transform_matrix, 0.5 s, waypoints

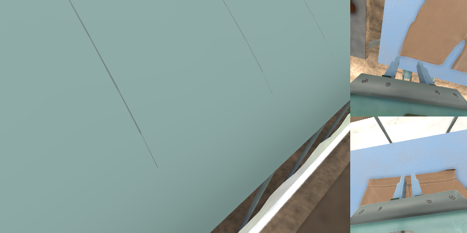R 731 -107 117, 62 0 -79, 0 -100 0, 14. L 395 215 206, 1 0 -100, -1 -100 0, 46. Base. Camera 1224 -1220 1065, -52 54 -66, 70 71 2
right matrix: 0.786 -0.001 0.619 0.731 0.000 -1.000 -0.002 -0.107 0.619 0.001 -0.786 0.117; gripper: 0.014
left matrix: 1.000 -0.012 0.009 0.395 -0.012 -1.000 0.002 0.215 0.009 -0.002 -1.000 0.206; gripper: 0.046
base: 0.000 0.000 0.000

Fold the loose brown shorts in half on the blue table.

right matrix: 0.785 -0.003 0.619 0.730 -0.001 -1.000 -0.004 -0.107 0.619 0.003 -0.785 0.117
left matrix: 1.000 -0.012 0.009 0.395 -0.012 -1.000 0.000 0.215 0.009 0.000 -1.000 0.206
base: 0.025 0.056 0.160
